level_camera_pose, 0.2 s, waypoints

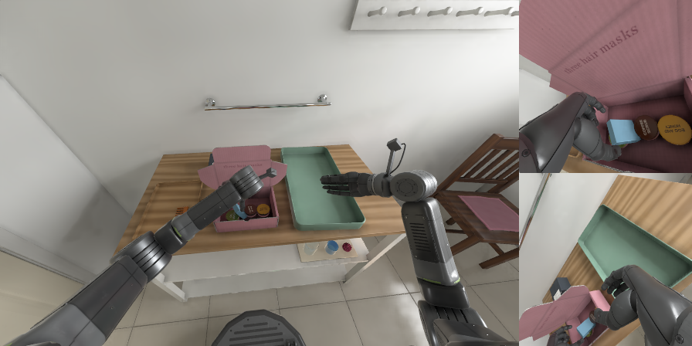R 219 411 404, -92 29 27, 40 65 64, 37, tips 15 21 124, 21 73 125, 4 73 125, -12 74 122, -28 76 109. L -88 529 405, -4 100 -3, 56 0 -83, 47, tips 15 -4 125, 15 -89 126, 6 -44 74, -10 -41 66, -22 -40 59. Base. Head -5 42. Camera 632, 0 69 73, 100 0 0
R555603351408529527540565564037t500500500i500500500m500500500r500500500l500500500 L478632351496600497556500417047t500500500i500500500m500500500r500500500l500500500 B500500500 E500500

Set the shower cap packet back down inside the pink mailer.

R555603351408529528540565565038t500499500 L478634351496600497556500417045t499498500i500502500r500500499l500500499 E499499
